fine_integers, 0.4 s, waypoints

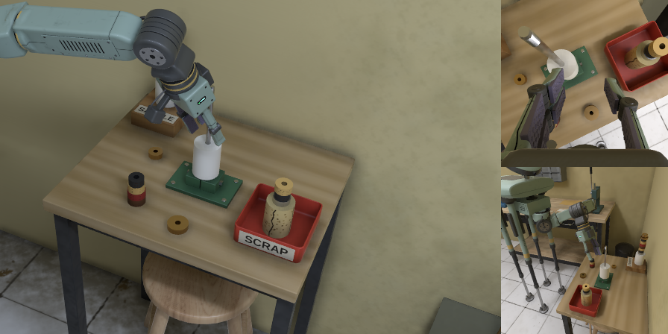R 720 -100 197, 44 -8 -89, -19 -98 0, 51. Camera -56 -686 920, 66 41 -64, 59 -80 10
71998,-9999,19722,30014,-2850,7162,5130

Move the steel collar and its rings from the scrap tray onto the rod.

76466,-24355,17214,31244,-2956,520,5130
